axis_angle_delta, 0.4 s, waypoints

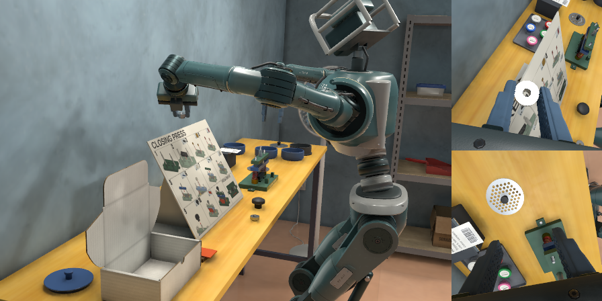R 377 -341 218, 2 14 -99, -99 17 1, 60. L 504 283 321, 20 -72 -66, -96 -27 0, 27. Base. Camera -93 1624 544, 31 -92 -22, -94 -33 3

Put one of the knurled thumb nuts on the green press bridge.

left position: 0.0 0.0 0.0; gripper: 0.0
base: -4.6 -6.4 -0.1
